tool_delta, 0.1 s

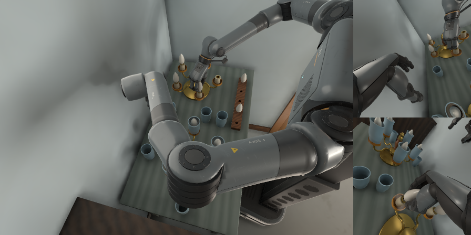R 49 838 689, 1 100 1, -69 1 -72, 26, tips 16 25 123, 25 68 125, 6 66 123, -13 42 57. L -169 654 496, 0 100 0, 19 0 -98, 76, tips 16 0 124, 28 -93 125, 6 -93 125, -13 -40 67. Base. Camera 1018, -7 86 51, 100 8 0

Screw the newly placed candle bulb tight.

R502500501500500541485t503514497i499491498m500496499r500500500 L500500500500500500499t500500500i500500500m500501500r500500500 B500500500
